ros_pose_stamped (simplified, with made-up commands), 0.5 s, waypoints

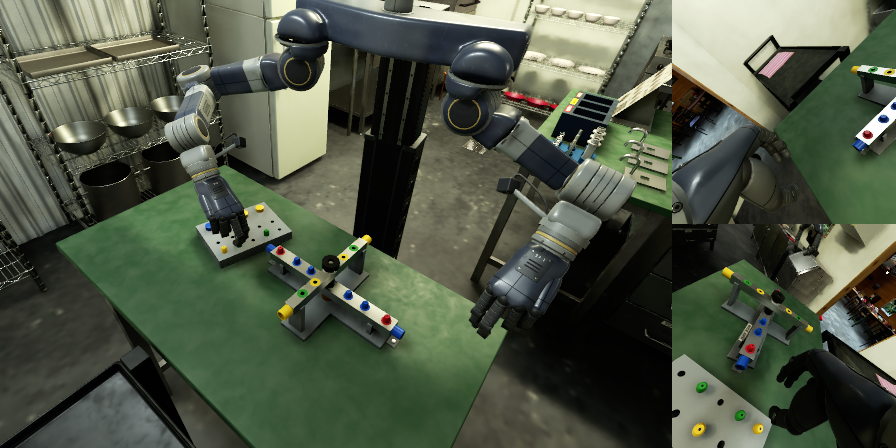R 423 -177 957, 0 0 -100, 34 94 0, 34, tips 15 22 125, 24 72 126, 7 71 125, -10 40 66, -21 39 60. L 442 376 1059, 0 -1 -100, -94 35 -1, 37, tips 15 -21 125, 23 -72 125, 6 -73 125, -10 -40 66, -21 -39 60. Base. Camera 881 301 1527, -69 -33 -64, -48 88 6
right_pose: {position: {x: 0.4233, y: -0.1774, z: 0.9571}, orientation: {x: 0.174, y: 0.985, z: 0.001, w: 0.000}}
right_gripper: {position: 0.0341}
right_thumb: {thumb_x: 0.0152, thumb_y: 0.0225, thumb_z: 0.1247}
right_index: {index_x: 0.0239, index_y: 0.0717, index_z: 0.1259}
right_middle: {middle_x: 0.0065, middle_y: 0.0714, middle_z: 0.1254}
right_ring: {ring_x: -0.0096, ring_y: 0.0404, ring_z: 0.0661}
right_little: {little_x: -0.0210, little_y: 0.0388, little_z: 0.0598}
left_pose: {position: {x: 0.4418, y: 0.3765, z: 1.0590}, orientation: {x: 0.571, y: -0.821, z: 0.004, w: 0.000}}
left_gripper: {position: 0.0368}
left_thumb: {thumb_x: 0.0148, thumb_y: -0.0209, thumb_z: 0.1245}
left_index: {index_x: 0.0234, index_y: -0.0724, index_z: 0.1249}
left_middle: {middle_x: 0.0058, middle_y: -0.0729, middle_z: 0.1251}
left_ring: {ring_x: -0.0099, ring_y: -0.0401, ring_z: 0.0657}
left_little: {little_x: -0.0215, little_y: -0.0387, little_z: 0.0595}
base: {forward: 0.0000, left: 0.0000, turn_left: 0.000}

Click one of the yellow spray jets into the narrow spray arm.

right_pose: {position: {x: 0.4212, y: -0.2192, z: 0.9330}, orientation: {x: 0.212, y: 0.977, z: -0.002, w: 0.000}}
right_gripper: {position: 0.0346}
right_thumb: {thumb_x: 0.0154, thumb_y: 0.0230, thumb_z: 0.1247}
right_index: {index_x: 0.0241, index_y: 0.0723, index_z: 0.1259}
right_middle: {middle_x: 0.0068, middle_y: 0.0717, middle_z: 0.1254}
right_ring: {ring_x: -0.0097, ring_y: 0.0405, ring_z: 0.0661}
right_little: {little_x: -0.0208, little_y: 0.0387, little_z: 0.0598}
left_pose: {position: {x: 0.4420, y: 0.3776, z: 1.0585}, orientation: {x: 0.569, y: -0.823, z: 0.002, w: -0.003}}
left_thumb: {thumb_x: 0.0148, thumb_y: -0.0203, thumb_z: 0.1245}
left_middle: {middle_x: 0.0057, middle_y: -0.0730, middle_z: 0.1251}
left_ring: {ring_x: -0.0099, ring_y: -0.0400, ring_z: 0.0654}
left_little: {little_x: -0.0212, little_y: -0.0387, little_z: 0.0595}
base: {forward: -0.0001, left: 0.0000, turn_left: 0.000}
